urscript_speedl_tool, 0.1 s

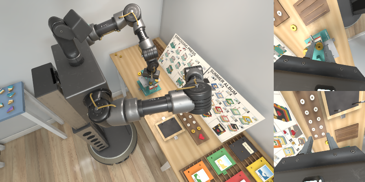R 286 873 482, -1 100 0, -94 0 -34, 46. L 72 875 643, 0 100 -1, -96 1 27, 31. Base. Camera 1027, -3 84 54, 100 4 0

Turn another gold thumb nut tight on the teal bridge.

speedl(in_tool([0.000, 0.000, 0.000, 0.00, 0.00, 0.00]), a=5) # right
rq_move(149) # right
speedl(in_tool([0.001, -0.001, -0.009, 0.01, -0.01, -2.20]), a=5) # left
rq_move(183) # left
set_base([0.000, 0.000, 0.00])
